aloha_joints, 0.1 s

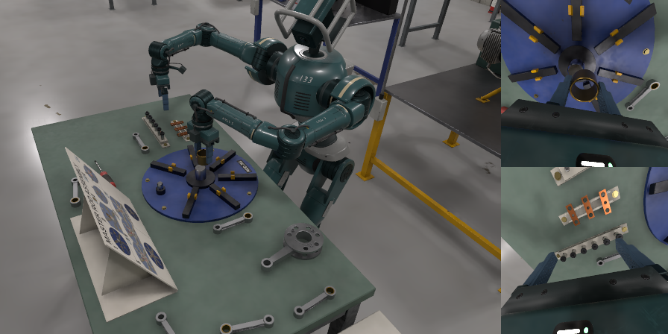R joints 114 79 -108 103 -85 94 -136, 408 -430 142, 0 0 -100, 36 93 0, 110. L joints 85 4 -76 74 81 -102 73, 486 -34 126, 0 0 -100, -8 100 0, 46. Torso joints 405. Base. Camera 1131 926 955, -53 -59 -60, -77 64 4
[1.476, 0.074, -1.320, 1.297, 1.411, -1.780, 1.275, 0.42, 1.988, 1.374, -1.886, 1.791, -1.475, 1.646, -2.369, 1.00, 0.405, 0.000, 0.000, 0.000]

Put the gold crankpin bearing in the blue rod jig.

[1.487, 0.033, -1.349, 1.252, 1.414, -1.744, 1.281, 0.33, 1.990, 1.374, -1.885, 1.790, -1.474, 1.648, -2.369, 1.00, 0.404, 0.000, 0.000, 0.000]
